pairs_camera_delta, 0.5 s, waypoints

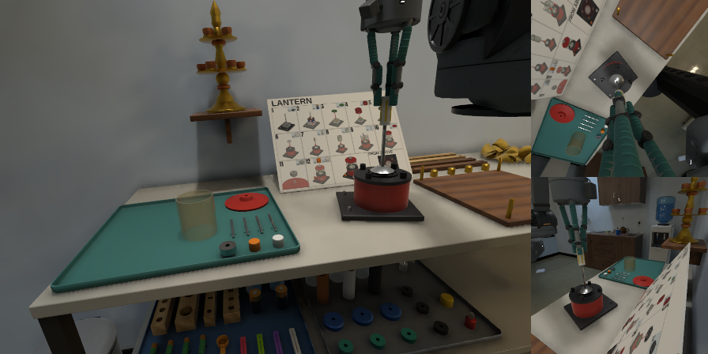R 259 -166 570, 7 95 30, 99 -3 -13, 20. Base. Camera 286, -7 -95 -30

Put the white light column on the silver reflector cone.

position x=+2 y=+31 z=+10 rotation rx=+0.1 ry=+0.0 rz=+0.0 grip=-7 | base forward=+0 left=+0 turn_left=+0.0
